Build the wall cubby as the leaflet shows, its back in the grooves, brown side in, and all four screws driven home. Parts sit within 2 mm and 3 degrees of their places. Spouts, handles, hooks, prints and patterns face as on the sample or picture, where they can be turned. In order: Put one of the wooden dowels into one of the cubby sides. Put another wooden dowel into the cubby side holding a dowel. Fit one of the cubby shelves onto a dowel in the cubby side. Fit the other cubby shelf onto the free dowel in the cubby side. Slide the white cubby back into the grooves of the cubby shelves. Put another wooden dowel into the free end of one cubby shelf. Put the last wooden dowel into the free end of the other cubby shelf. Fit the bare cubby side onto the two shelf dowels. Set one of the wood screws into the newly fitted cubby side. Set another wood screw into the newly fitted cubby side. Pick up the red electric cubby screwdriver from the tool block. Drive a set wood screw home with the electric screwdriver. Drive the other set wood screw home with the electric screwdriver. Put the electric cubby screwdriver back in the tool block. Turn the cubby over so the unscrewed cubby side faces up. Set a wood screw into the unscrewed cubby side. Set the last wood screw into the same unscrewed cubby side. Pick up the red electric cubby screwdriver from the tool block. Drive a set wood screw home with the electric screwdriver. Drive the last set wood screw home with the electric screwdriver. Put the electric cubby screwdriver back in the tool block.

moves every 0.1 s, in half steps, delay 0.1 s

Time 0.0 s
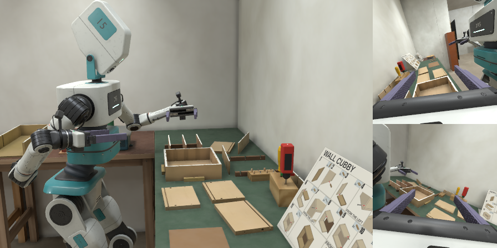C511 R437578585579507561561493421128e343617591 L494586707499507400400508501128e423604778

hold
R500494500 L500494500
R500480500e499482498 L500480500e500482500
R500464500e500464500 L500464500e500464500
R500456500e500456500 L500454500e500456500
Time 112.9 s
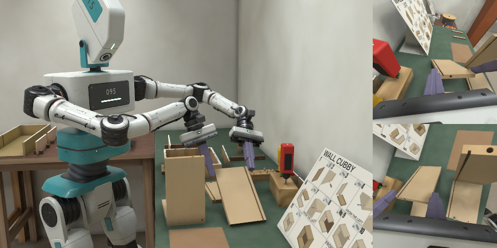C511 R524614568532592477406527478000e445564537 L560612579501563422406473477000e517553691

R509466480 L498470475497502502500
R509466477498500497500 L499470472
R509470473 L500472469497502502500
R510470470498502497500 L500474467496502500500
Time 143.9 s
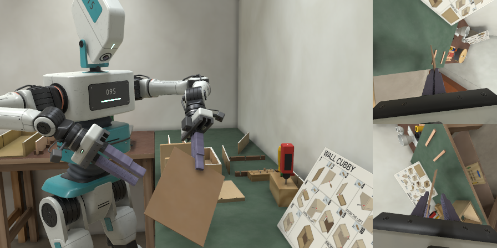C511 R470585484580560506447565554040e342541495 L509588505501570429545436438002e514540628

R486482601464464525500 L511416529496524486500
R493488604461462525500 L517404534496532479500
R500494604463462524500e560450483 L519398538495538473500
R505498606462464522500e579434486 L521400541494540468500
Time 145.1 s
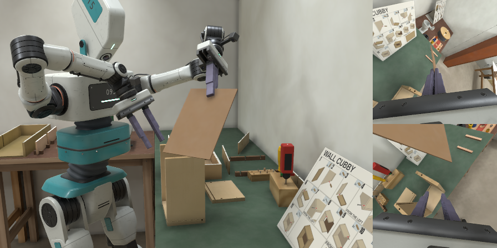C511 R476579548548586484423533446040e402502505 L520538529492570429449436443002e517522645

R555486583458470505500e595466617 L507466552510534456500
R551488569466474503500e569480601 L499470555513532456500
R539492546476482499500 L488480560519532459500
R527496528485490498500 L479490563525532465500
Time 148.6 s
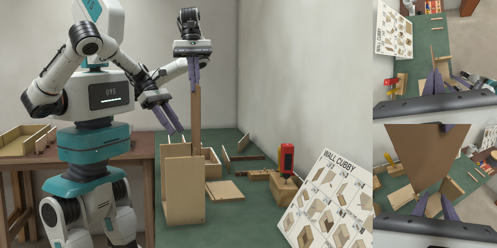C511 R493575574552577463443499418040e427493537 L509538564505594466401500484002e514511652

hold
L502504499
L502500499
L500498500
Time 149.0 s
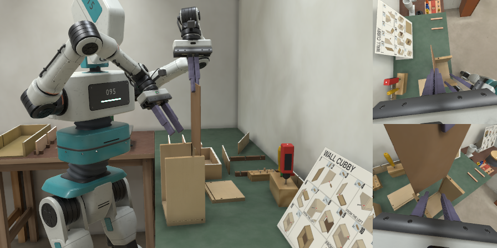C511 R493575574552577463443499418040e427493537 L509538563505594466401500484002e514511651

L500496500
hold
hold
L500504500
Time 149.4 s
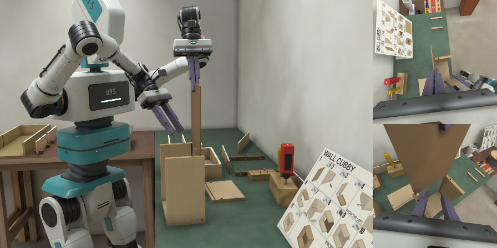C511 R493575573552577463443499418040e427493537 L509538563505594467401500485002e514510651

L502508499
L503508501
hold
hold
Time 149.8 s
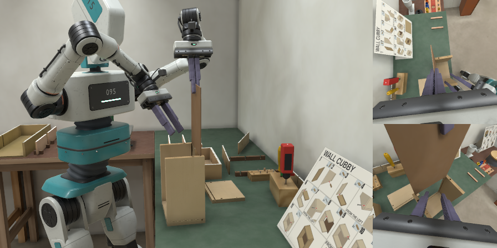C511 R493575573552577463443499418040e427493537 L510539563505594467401500485002e514511651

L498500501
hold
hold
hold
L501498497
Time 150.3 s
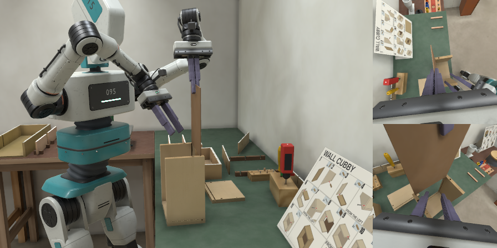C511 R493575573552577463443499418040e427493537 L510539564505594467401500485002e514511651

hold
L501498497
hold
hold
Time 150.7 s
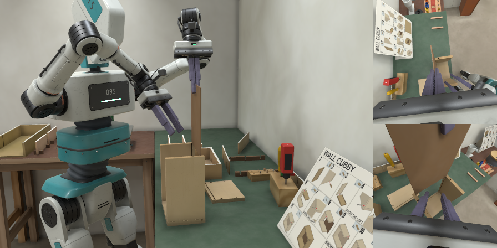C511 R493575573552577463443499418040e427493537 L510539563505594467401500485002e514511651

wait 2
L499500498500498500500
hold
L499502498
L500504500
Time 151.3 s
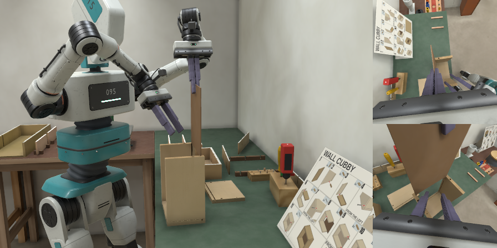C511 R493575573552577463443499418040e427493537 L510539563505594468401500484002e514511650

L500508500
L500506500
L500504500
hold
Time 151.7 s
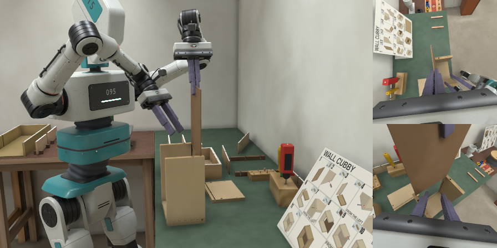C511 R493575573552577463443499418040e427493537 L510540563505595468401500484002e514512651

hold
hold
L500502500497500499500
L499504503496500500500
L500504507494500499500
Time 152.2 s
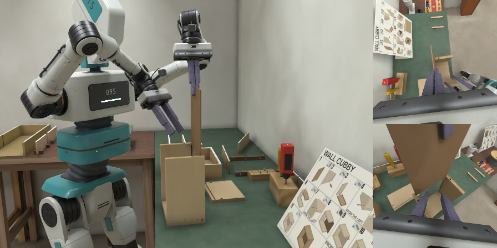C511 R493575573552577463443499418040e427493537 L510541563505594467401500484002e515512651

L500506507494500499500e505502523
L499506506494500499500
hold
L500500500
